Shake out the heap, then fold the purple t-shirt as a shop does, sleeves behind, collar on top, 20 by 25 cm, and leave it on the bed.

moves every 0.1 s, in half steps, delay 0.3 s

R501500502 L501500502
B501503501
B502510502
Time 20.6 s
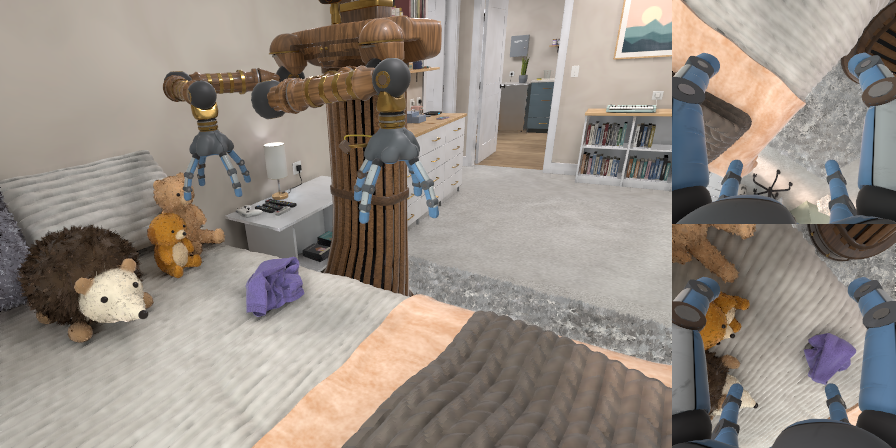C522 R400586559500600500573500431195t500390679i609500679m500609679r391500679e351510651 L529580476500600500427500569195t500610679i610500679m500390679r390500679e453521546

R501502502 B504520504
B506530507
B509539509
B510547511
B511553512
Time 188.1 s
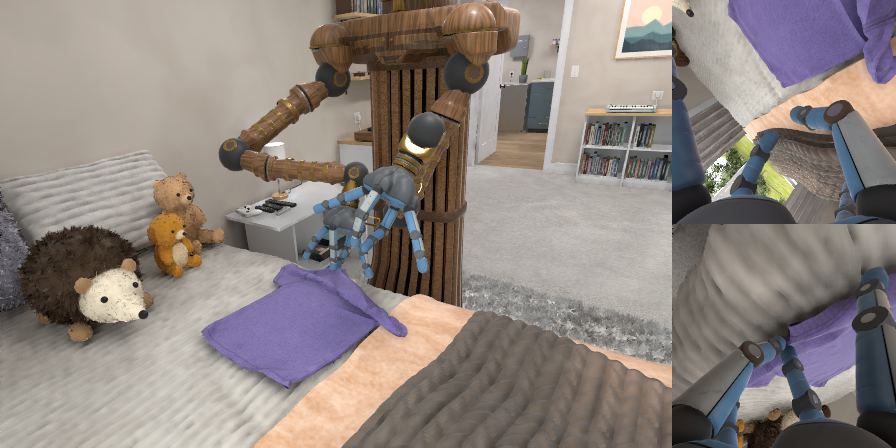C522 R490643520472588462448453429000t500489682i623500675m500508683r384500677e413565578 L507591447443575467540560569030t500525679i646500657m500475678r354500657e544613544

L478504500511502509500e516500473
L480506499511502509500e514500474
L482508498511504509500e512500475
L484510498513504508500e514500474
L487512499513502506500e514500474
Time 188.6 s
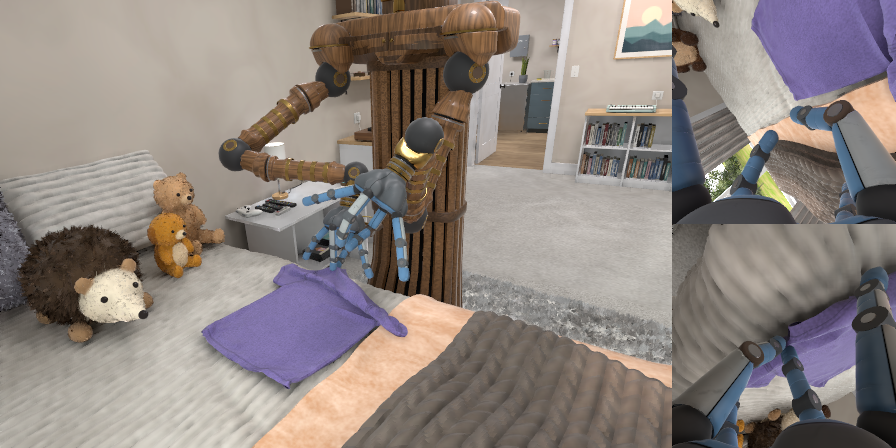C522 R490643520472588462448453429000t500489682i623500675m500508683r384500677e413565578 L499591447436572476536557574030t500525679i646500657m500475678r354500657e551615538

L487512499511502505500e512500475
L487510499509502503500e512498475
L489508498508502502500e512498475
L491506497e512496475
L492504496500504500500e512496475
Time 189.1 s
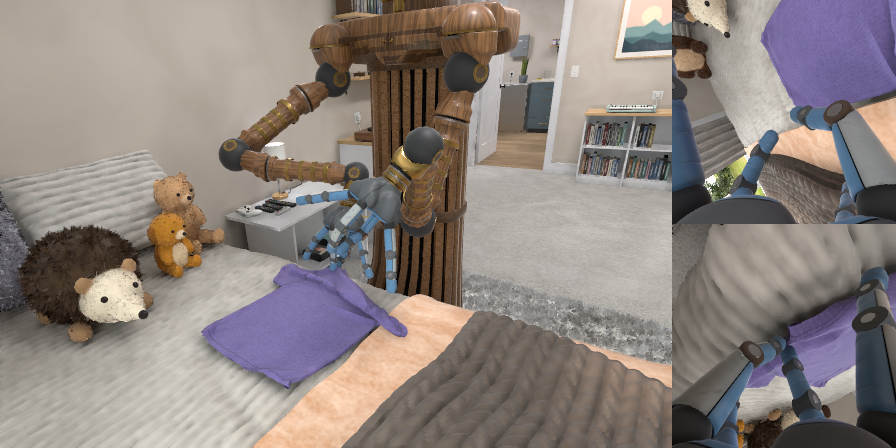C522 R490643520472588462448453429000t500489682i623500675m500508683r384500677e413566578 L494594447431571486535550579030t500525679i646500657m500475678r354500657e556616532

L494498494498504497500e508494473
L494494492491504494500e507494471
L494490492486504490500e507494471
L496488491483504489500e507492471
L496486491481504489500e507492471
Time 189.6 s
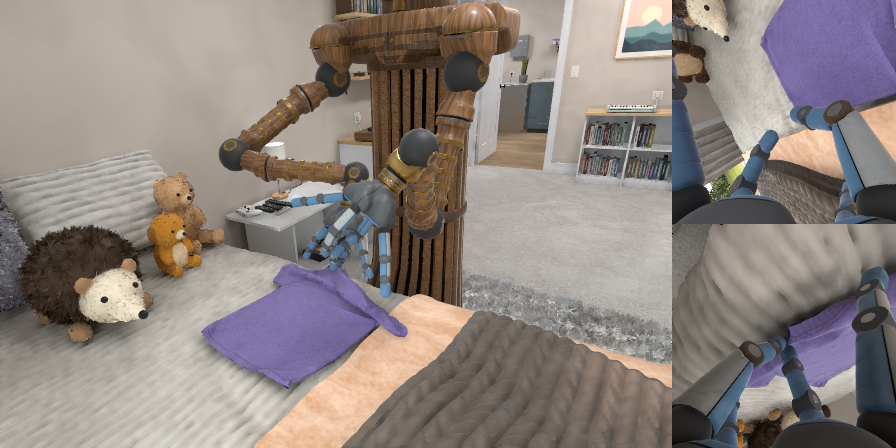C522 R490643520472588462448453429000t500489682i623500675m500508683r384500677e413565578 L491595445432573489538548579030t500525679i646500657m500475678r354500657e560616527

L498486489479504487500e507492471
L501486490479504487500e509492470
L502486492479506487500e510492472
L502490492478506486500e513492472
L503492493480504484500e514492471
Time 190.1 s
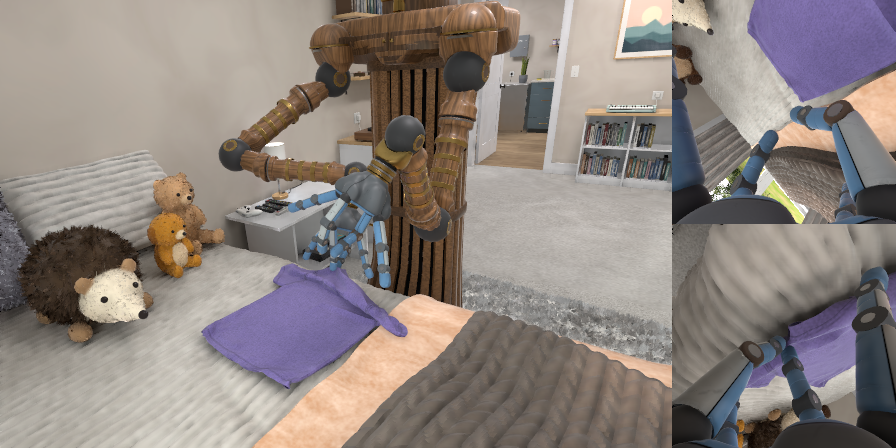C522 R490643520472588462448453429000t500489682i623500675m500508683r384500677e413566578 L490591441441578478548555568030t500525679i646500657m500475678r354500657e564615520

L506492494480504484500e516492473
L504492495478504486500e517492475
L505492497478506486500e517492475
L506492498479506483500e517492475
L504492499479504483500e517492475
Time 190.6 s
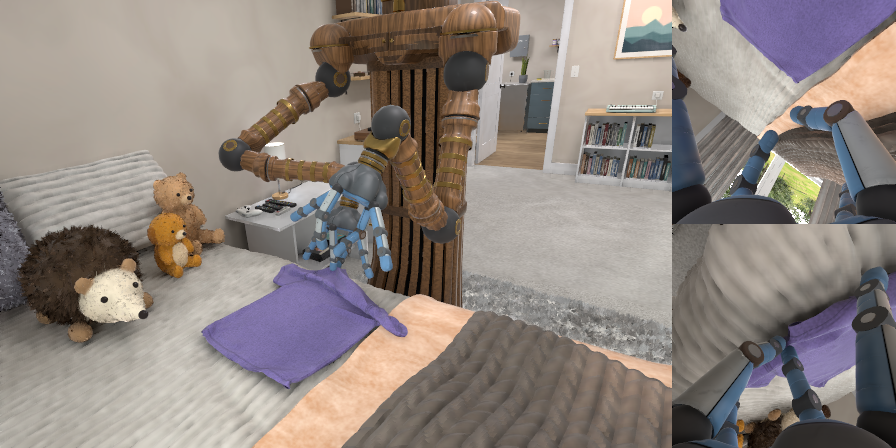C522 R490643520472588462448453429000t500489682i623500675m500508683r384500677e413566578 L491588438451580465559560554030t500525679i646500657m500475678r354500657e569613514

L506492501479504483500e518492476
L508494504479506483500e519494478
L507494507477506484500e522494478
L507494507477506484500e521492477
L507496507479506483500e522490476
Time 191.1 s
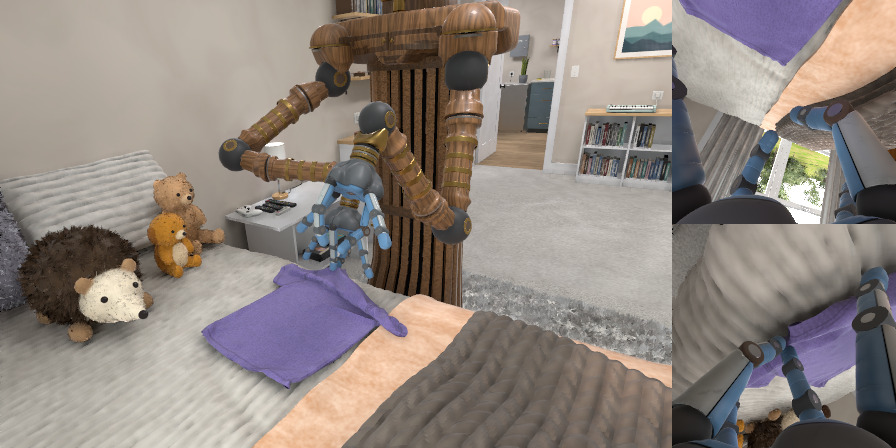C522 R490643520472588462448453429000t500489682i623500675m500508683r384500677e413565578 L493586437463578449573558536030t500525679i646500657m500475678r354500657e576612508

L506498508482508483500e523488473
L503500508484508484500e526484466
L498506504491512487500e529478454
L491512497499514491500e535468441
L488518489508514494500e536458431
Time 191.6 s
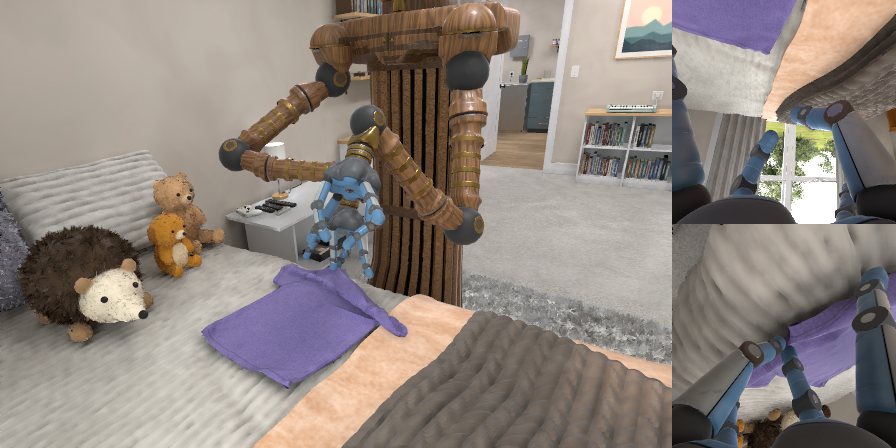C522 R490643520472588462448453429000t500489682i623500675m500508683r384500677e413566578 L495584439471572438583552521030t500525679i646500657m500475678r354500657e581611505

L489518488517514496500e531452431
L493514490522512500500e527452436
L498508489524508503500e526452442
L500506493526506502500e526452445
L504502495526506502500e525450447
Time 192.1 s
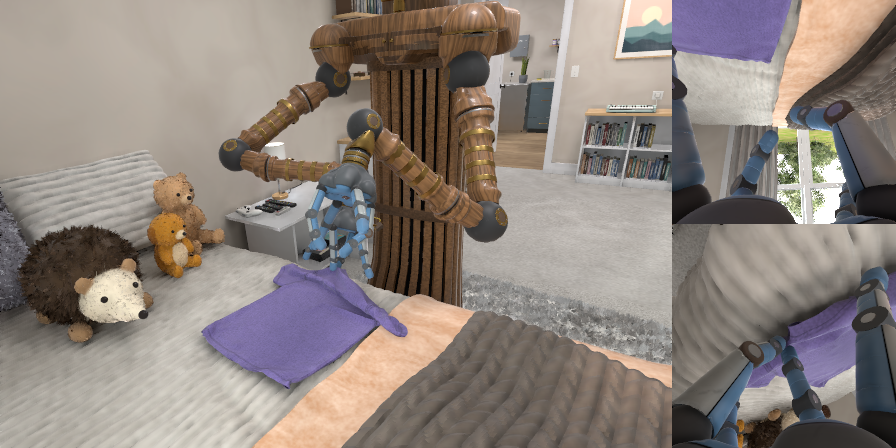C522 R490643520472588463448453429000t500489682i623500675m500508683r384500677e413566578 L492588436469577444588545513030t500525679i646500657m500475678r354500657e591603491

L505496497524504503500e527450451
L507492500524502503500e527448451
L509490506524502503500e528444452
L510486508521500503500e531444456
L509486511518500502500e528442460
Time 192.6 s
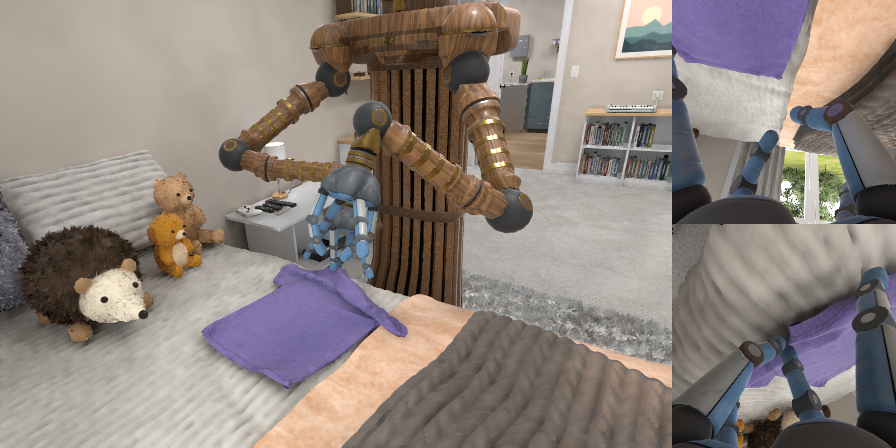C522 R490643520472588463448453429000t500489682i623500675m500508683r384500677e413566578 L492590435466586463588543519030t500525679i646500657m500475678r354500657e599591477

L510488515514498500500e528444462
L512490518512496499500e528444467
L512494521509496499500e528446470
L513498523506496498500e529446471
L514504524506496498500e527446475
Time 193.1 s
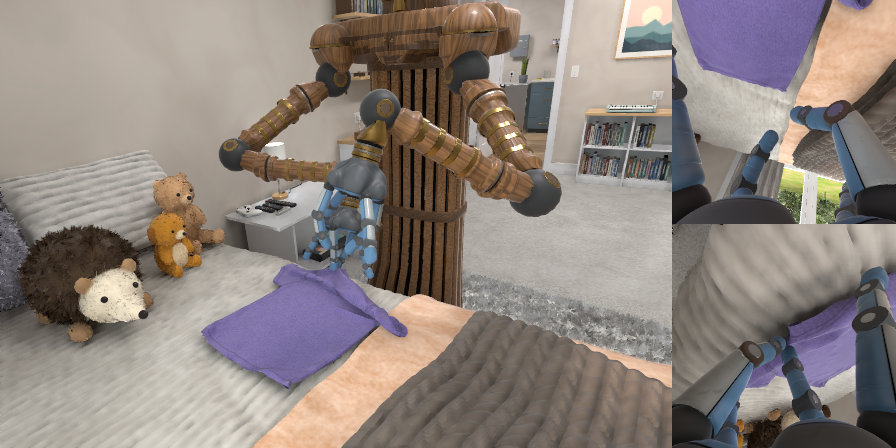C522 R490643520472588463448453429000t500489682i623500675m500508683r384500677e413566578 L496587438465591477587540527030t500525679i646500657m500475678r354500657e609577467

L516508523505496497500e526448478
L518512524504494495500e523450480
L522516526506494494500e524452482
L524518525506494494500e523452484
L525518524504494495500e523454487
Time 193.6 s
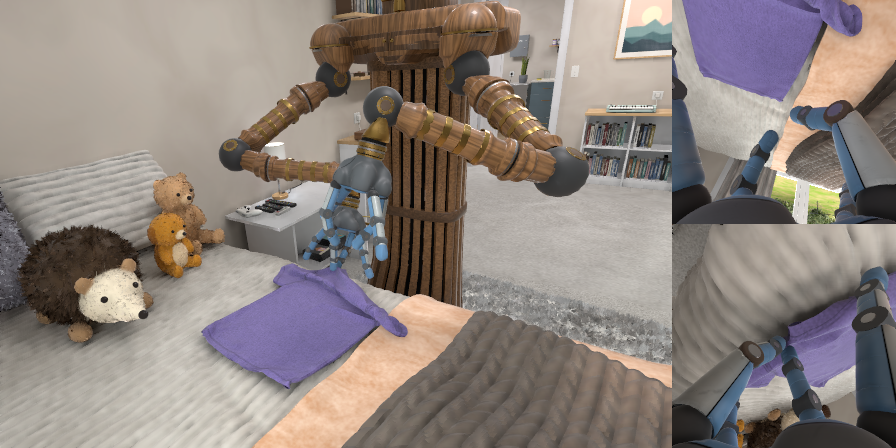C522 R490643520472588463448453429000t500489682i623500675m500508683r384500677e413566578 L500588444469593480587537534030t500525679i646500657m500475678r354500657e618564460

L527518523504494495500e524456489
L529522522506494494500e521458491
L530522521506492494500e519458492
L530520521506492494500e517460493
L530520521506494494500e517460493
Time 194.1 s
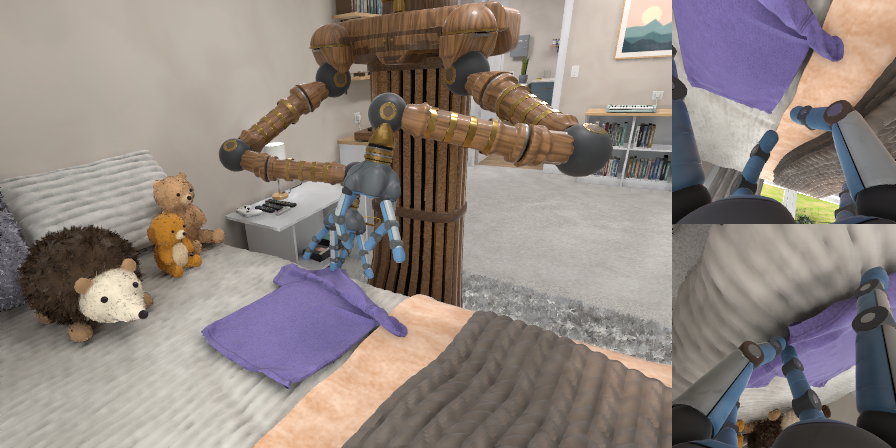C522 R490643520472588463448453429000t500489682i623500675m500508683r384500677e413566578 L507593450475595482586531541030t500525679i646500657m500475678r354500657e626552457

L532520519506494494500e514464496
L531520518504492492500e516468494
L530518516503492493500e511466495
L528516517504494495500e511470498
L527516516504494495500e513472498
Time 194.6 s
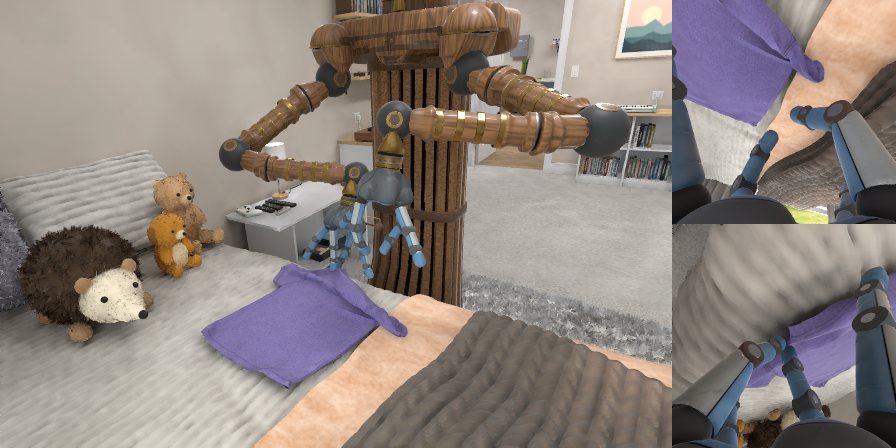C522 R490643520472588463448453429000t500489682i623500675m500508683r384500677e413566578 L516599455481597484584524548030t500525679i646500657m500475678r354500657e632542456

L526514514504494495500e509476499
L525512512504494495500e509478499
L522512512504494495500e506480498
L519512511502496496500e506480498
L517508511502496496500e506484498
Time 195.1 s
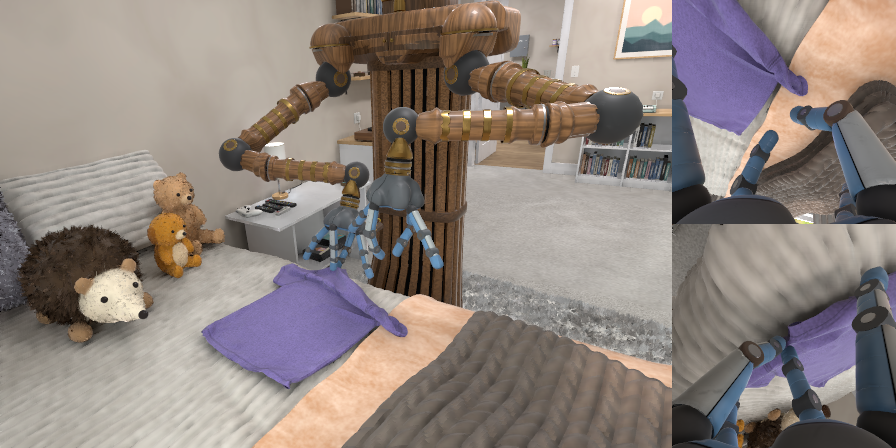C522 R490643520472588463448453429000t500489682i623500675m500508683r384500677e413565578 L524604458487598486582518555030t500525679i646500657m500475678r354500657e636535456

L516506509502496496500e503484498
L512506507e502486499
L509506506502498499500e500492500
L506504506502498499500e499490498
Le496492498
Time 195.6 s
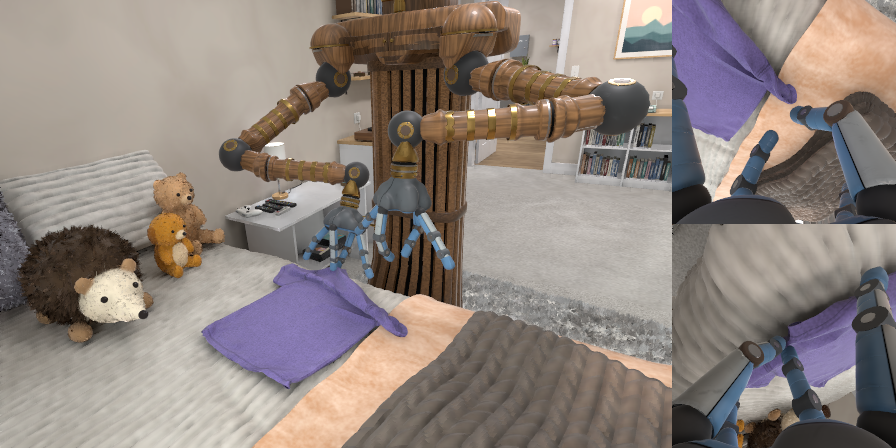C522 R490643520472588463448453429000t500489682i623500675m500508683r384500677e413566578 L529606460491599488580514558030t500525679i646500657m500475678r354500657e639531456

hold
hold
hold
hold
hold
L498500504
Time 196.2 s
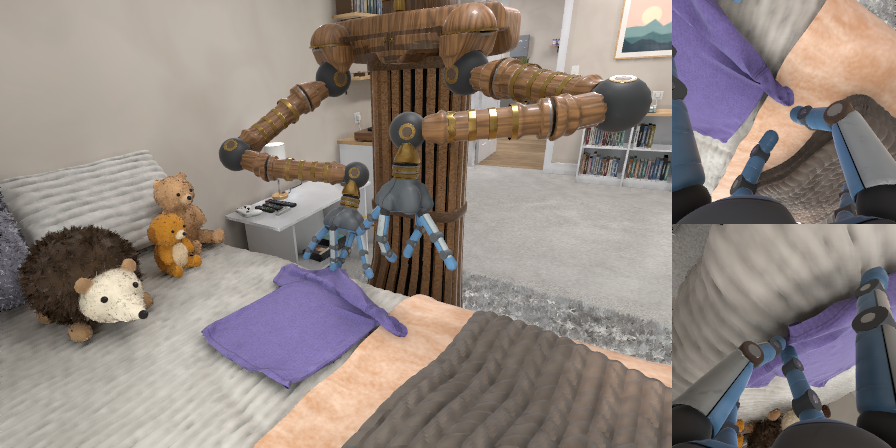C522 R490643520472588463448453429000t500489682i623500675m500508683r384500677e413565578 L531607461492599489580513559030t500525679i646500657m500475678r354500657e639529457

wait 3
R502502506502500499500
R506502508502500496500
R508504512506498494500
R509506513508498494500
R509508513507500493500
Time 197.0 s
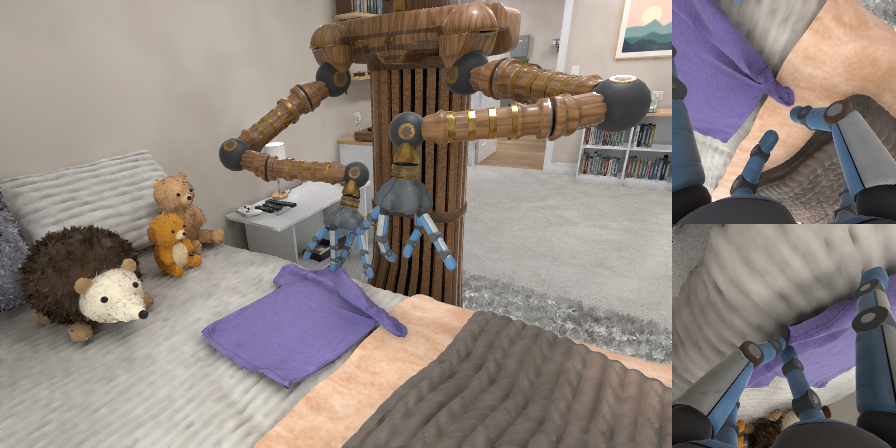C522 R490643520472589463448454428000t500489682i623500675m500508683r384500677e413565578 L530607461492599489580513559030t500525679i646500657m500475678r354500657e639529456

R510512515507500493500
R511516517
R514518517502500499500
R512518514e506506494
R508516512
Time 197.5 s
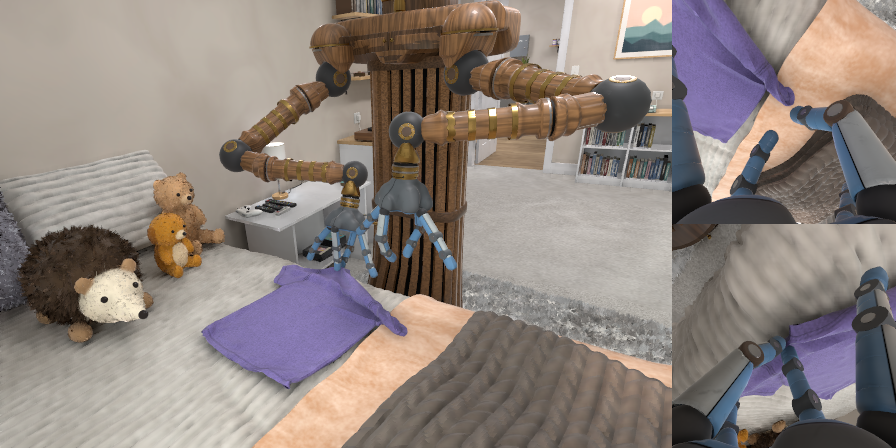C522 R493645524478592469446462425000t500489682i623500675m500508683r384500677e412567580 L530607461492599489580513559030t500525679i646500657m500475678r354500657e639529456

R504510507
hold
hold
hold
hold
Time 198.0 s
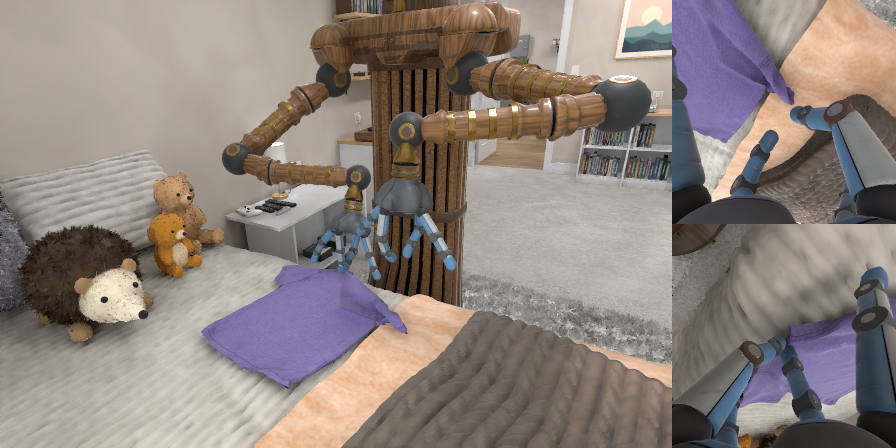C522 R496648526478593469446462425000t500489682i623500675m500508683r384500677e414570580 L530607461492599489580513559030t500525679i646500657m500475678r354500657e639529456

hold
R498502504
hold
hold
hold
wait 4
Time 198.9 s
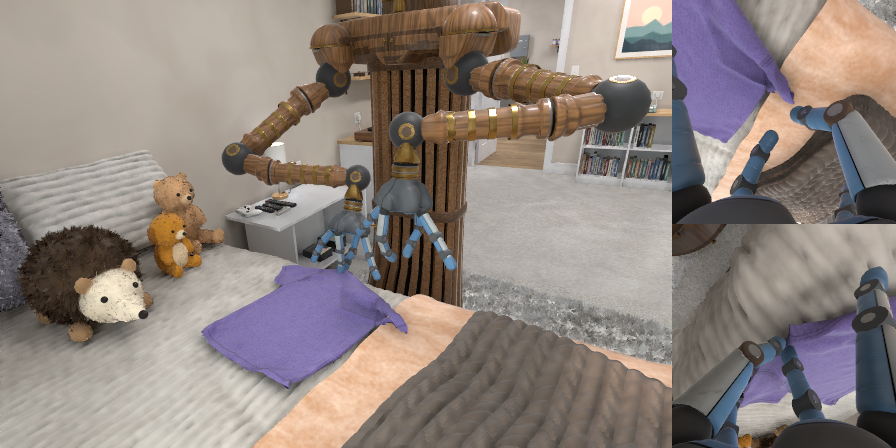C522 R496648526478593469446462425000t500489682i623500675m500508683r384500677e414569580 L530607461492599489580513559030t500525679i646500657m500475678r354500657e639529456

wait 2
R499500503t500518489i506500497m500475486r499500500
R499498503t500507493i514500490m500488493r490500495
R502498503t500491497i520500486m500512500r480500489
R502496503t500483498i514500489m500520499r477500486
Rt500479499i512500490m500527496r481500487
R499498503t500487499i507500494m500523497r487500489
Rt500496499m500511498
Rm500503500r496500496
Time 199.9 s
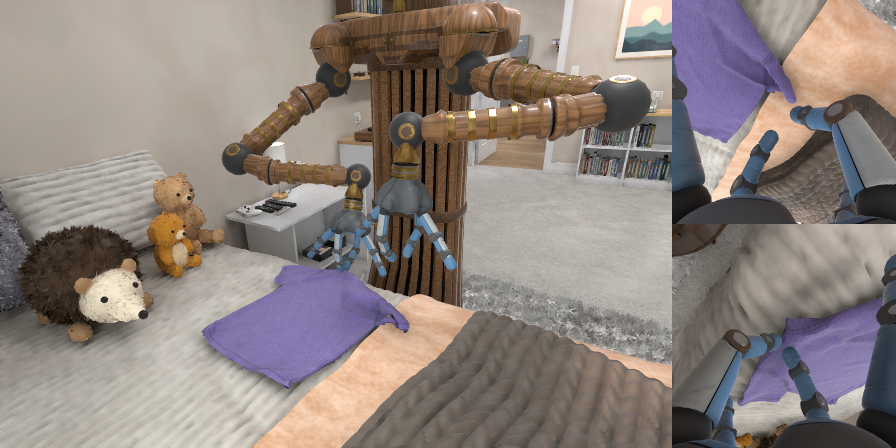C522 R496647526478593469446462425017t500478679i640500663m500515681r364500666e414569580 L530607461492599489580513559030t500525679i646500657m500475678r354500657e639529456

hold
Rt500501500
hold
hold
hold
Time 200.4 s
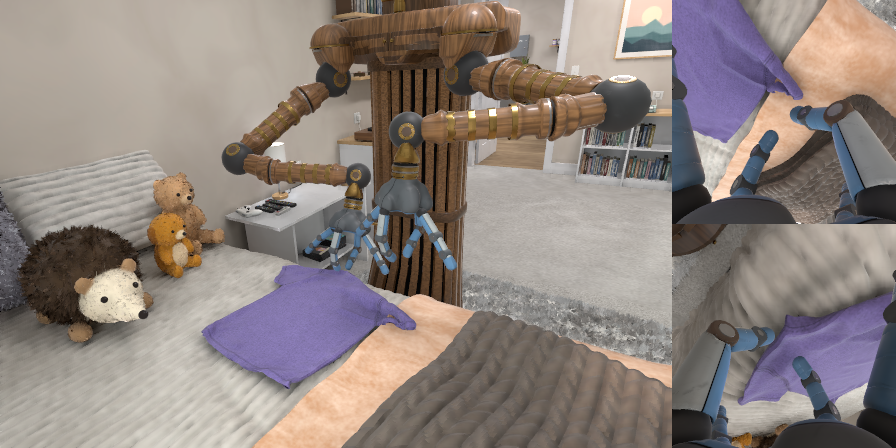C522 R496647526478593469446462425041t500470679i646500657m500530678r355500658e414569580 L530607461492599489580513559030t500525679i646500657m500475678r354500657e639529456

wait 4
R501484504 L498500501500496500500t500504500m500496501
R501466504 L493500497502490499500t500505500m500495501
R499450506e490476492 L488500493502486499500
R493436504502504499500e487474494 L483500489503484501500
R476428497503512493500e476470511 L479500483504480499500
R458428487505518489500 L474500479504478499500
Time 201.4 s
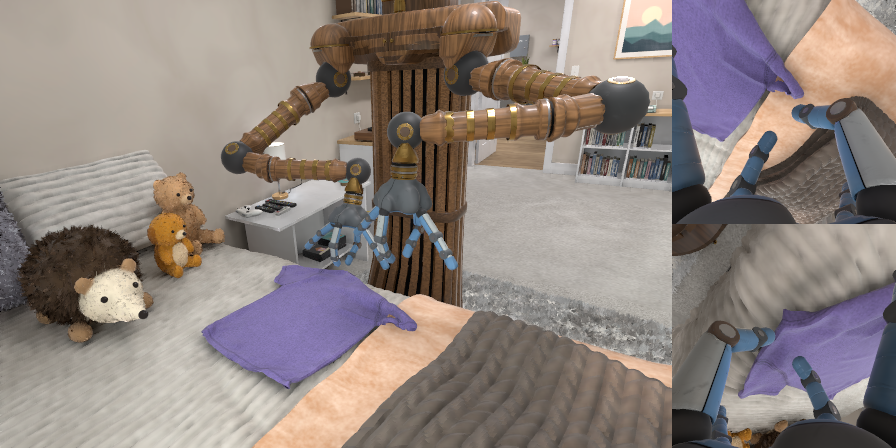C522 R496642527478593469446462425040t500470679i646500657m500530678r355500657e413569580 L529607460493599490576512563037t500528679i646500657m500472679r354500657e638530456

R440438475507520488500 L470500477504476499500
R428448468508518490500 L466500474503476498500
R424456462506516491500e467466537 L462502472503476498500
R422464458503516491500e470466534 L458504470503478498500
R422470456503516491500e477472530 L452504464503478498500
